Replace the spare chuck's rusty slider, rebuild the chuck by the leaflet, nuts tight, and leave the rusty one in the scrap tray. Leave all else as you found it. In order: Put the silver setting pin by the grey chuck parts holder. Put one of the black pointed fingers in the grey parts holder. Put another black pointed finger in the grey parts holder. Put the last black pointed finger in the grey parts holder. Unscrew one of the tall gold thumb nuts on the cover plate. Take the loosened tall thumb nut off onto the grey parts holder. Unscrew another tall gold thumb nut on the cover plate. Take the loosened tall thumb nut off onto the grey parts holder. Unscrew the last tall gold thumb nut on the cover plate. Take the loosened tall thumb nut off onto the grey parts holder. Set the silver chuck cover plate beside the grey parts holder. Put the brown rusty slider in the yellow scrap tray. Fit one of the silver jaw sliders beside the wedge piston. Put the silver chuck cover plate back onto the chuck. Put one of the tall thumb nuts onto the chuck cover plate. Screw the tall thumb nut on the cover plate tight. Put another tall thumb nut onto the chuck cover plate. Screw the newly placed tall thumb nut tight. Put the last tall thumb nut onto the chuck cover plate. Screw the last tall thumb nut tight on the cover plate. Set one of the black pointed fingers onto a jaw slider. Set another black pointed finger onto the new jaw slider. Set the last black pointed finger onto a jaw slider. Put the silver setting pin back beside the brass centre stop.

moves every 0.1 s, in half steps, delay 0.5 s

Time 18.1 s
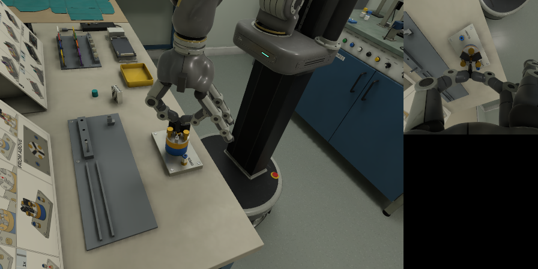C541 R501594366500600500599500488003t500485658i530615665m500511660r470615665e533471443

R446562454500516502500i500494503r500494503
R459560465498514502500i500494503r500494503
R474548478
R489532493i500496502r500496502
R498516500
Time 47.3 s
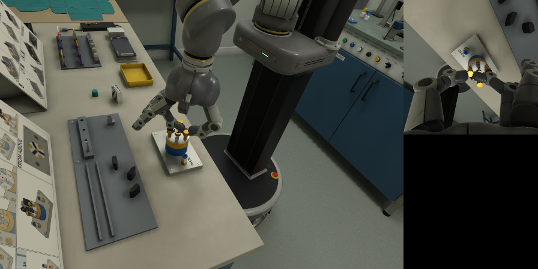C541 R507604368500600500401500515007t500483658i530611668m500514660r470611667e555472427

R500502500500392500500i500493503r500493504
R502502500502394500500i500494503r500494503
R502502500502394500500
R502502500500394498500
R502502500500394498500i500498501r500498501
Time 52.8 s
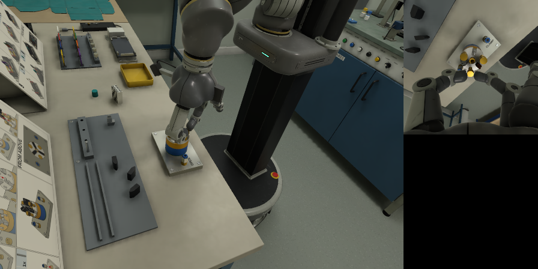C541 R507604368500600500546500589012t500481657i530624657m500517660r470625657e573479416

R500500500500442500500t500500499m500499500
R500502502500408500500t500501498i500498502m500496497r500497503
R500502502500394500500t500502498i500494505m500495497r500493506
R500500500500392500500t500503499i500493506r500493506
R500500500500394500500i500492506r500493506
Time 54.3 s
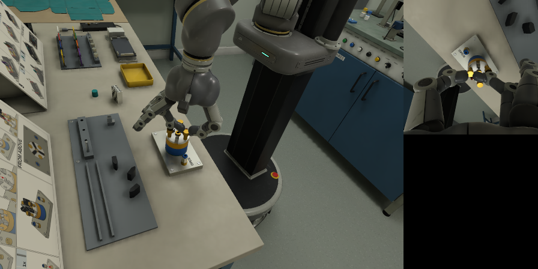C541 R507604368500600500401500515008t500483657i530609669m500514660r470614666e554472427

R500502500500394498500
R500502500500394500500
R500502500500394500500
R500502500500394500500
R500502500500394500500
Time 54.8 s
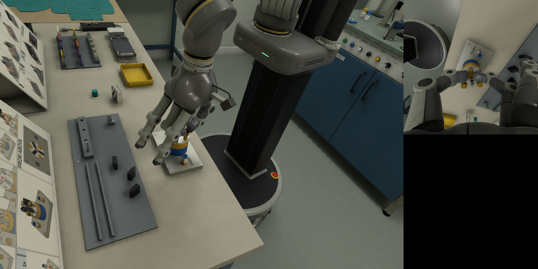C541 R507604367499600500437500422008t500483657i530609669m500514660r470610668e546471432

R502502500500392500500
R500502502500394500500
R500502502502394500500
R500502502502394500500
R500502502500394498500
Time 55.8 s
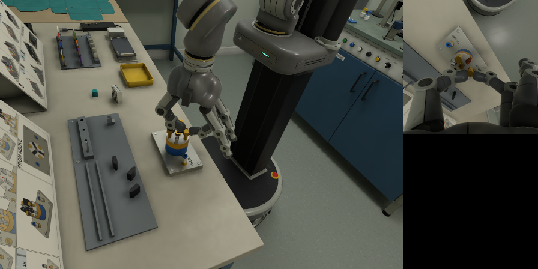C541 R507604367500600500599500484008t500483658i530609669m500514660r470609669e530473441

hold
hold
R500502500500510500500t500502499m500498499
R500502500500524500500t500500501m500499500
R500502500500558500500t500498500m500502500
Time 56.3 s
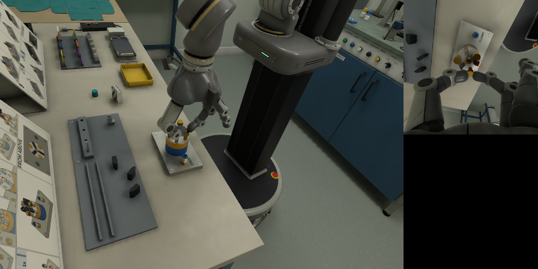C541 R507604368500600500575500567008t500483658i530609669m500514660r470609669e524475445

R500502500500592500500
R500502500500608500500t500498500m500502500
R500502500500610500500
R500500500500606500500
R500500500500606500500
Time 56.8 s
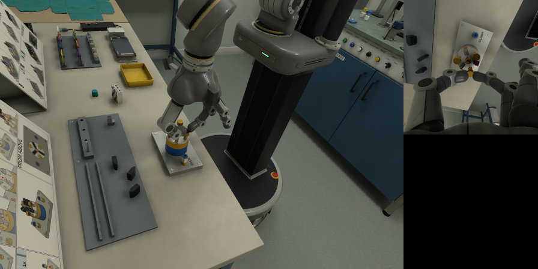C541 R507604368500600500579500561008t500483658i530609669m500514660r470609669e525475444

R500500498500606500500
R498500500500606500500i500507496m500501500r500506496
R498498500500608500500i500508494r500508494
R500498500500606500500i500507495r500508495
R500500500500606500500
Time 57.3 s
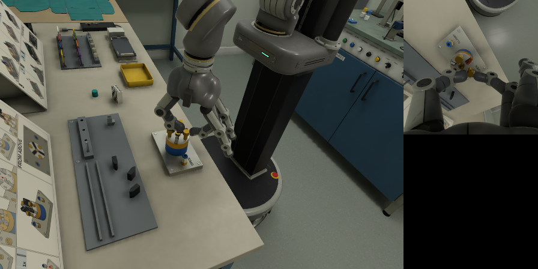C541 R507604368500600500595500468011t500481658i530609669m500516660r470609669e532473440

R500500500500606500500i500507494r500505496
R500500500500606500500i500508494r500504496
R500500502500606500500i500508493r500505496
R500500502500606500500i500508493r500503497
R498500502500606500500
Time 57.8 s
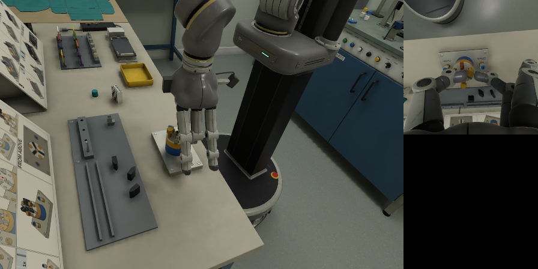C541 R507604367500600500520500402012t500481658i530614666m500517660r470616664e539472436

R500500500500606500500r500505496
R500500500500606500500r500507494
R500500502500606500500i500501499r500508493
R500500502500606502500
R500500500500606502500e541508479
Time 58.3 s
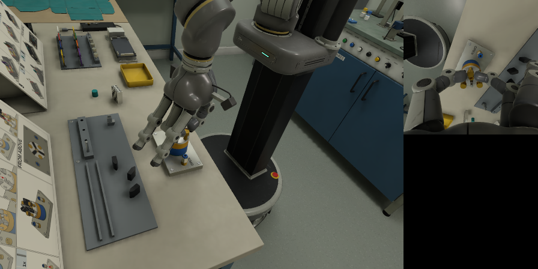C541 R507604367500600500425500433013t500481658i530621660m500517660r470619662e547471431

R502500500500606500500
R502500500500606500500r500503497
R500500502500606500500
R500500502500606500500
R500500500500606500500r500504496
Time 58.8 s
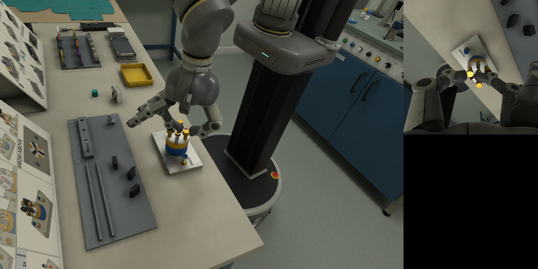C541 R507604368500600500405500531013t500481658i530624657m500517660r470622659e555472427

R502500500502606500500r500504496
R502500500502598502500
R500500498500560502500
Rr500503497
hold
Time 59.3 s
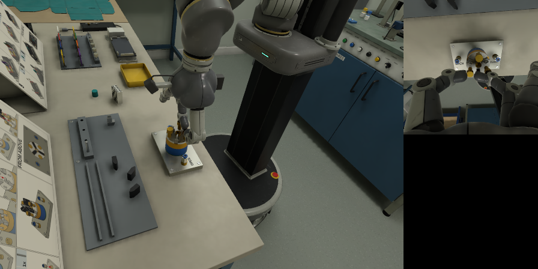C541 R507604368500600500479500598013t500481658i530625657m500517660r470622660e565475421

Rr500503497
Rt500504500m500496500
R500500502500492500500t500505500
R500500502500476500500t500505500m500496500
R500500502500442500500t500500499m500499500
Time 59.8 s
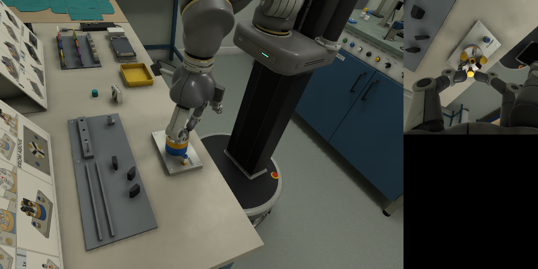C541 R507604368500600500546500589013t500481658i530625657m500517660r470622660e572479416

R500502502500408500500t500502498i500497502m500497498r500502498
R498502502500394500500i500493506m500496497r500499501
R498500500500394500500i500493506m500496498r500498502
R500500500500394500500t500503498i500493505r500497502
R500500500500394500500i500492506r500497502
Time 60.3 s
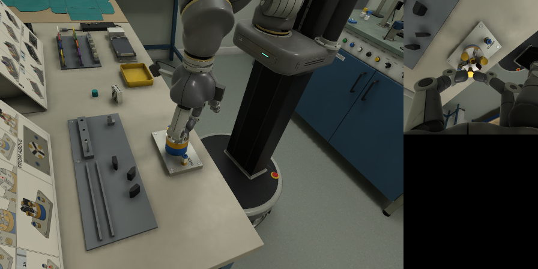C541 R507604368500600500538500593009t500483659i530625657m500515660r470621660e571478417

R500500500500392498500i500492506
R500500500500394498500t500503499r500495503
R498500500500394500500i500496503r500494504
R500500500500394500500r500494504
R500502500500394500500
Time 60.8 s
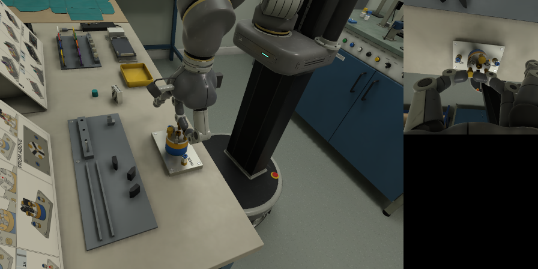C541 R507604368499600500445500583008t500482658i530617663m500514659r470618663e562474423

R500502500500394500500r500497502
R500502500500394500500
R500502500500394498500
R500502500500394498500
R500502500500394500500
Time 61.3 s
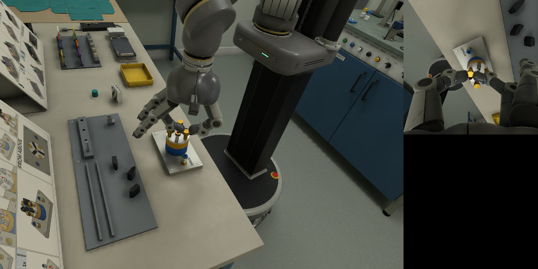C541 R507604368500600500400500494008t500483657i530609669m500514659r470611667e553472429

R500502500500394500500
R500502500500394500500
R502502500500392500500
R502502500500394500500
R502502500502394500500
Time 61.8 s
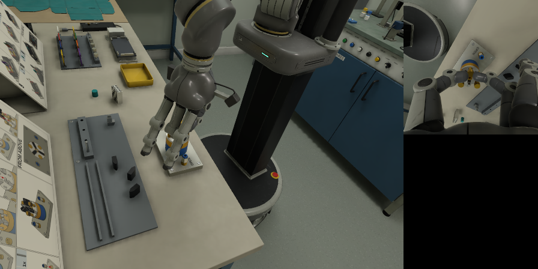C541 R507604367500600500455500411008t500483657i530609669m500514659r470608669e544471433

R502502502502394500500
R500502502500394498500
R500502502500394498500
R500502502500394500500e479506510
R500502502500394500500
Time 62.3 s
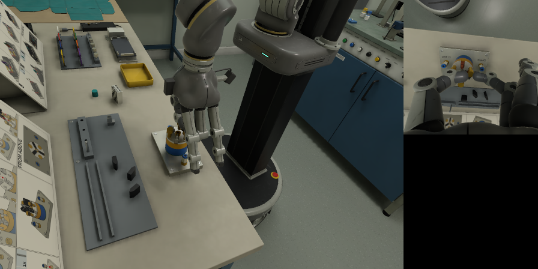C541 R507604367500600499554500416008t500483657i530609669m500514659r470608669e536472438

R500502502500392500500
R500502502500400500500
R500502502500440500500
hold
hold
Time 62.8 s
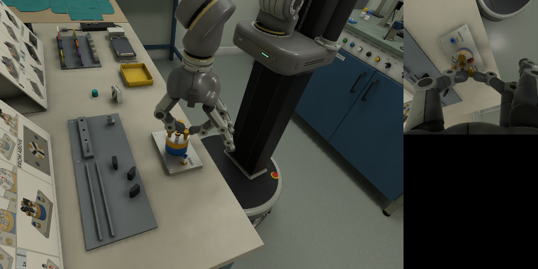C541 R507604367500600500600500504008t500483657i530609669m500514659r470608669e529474442

hold
R500502502500510500500t500501500m500498499
R500502502500524500500t500500501m500499500
R500504500500558500500t500498500m500502500
R500504500500592500500
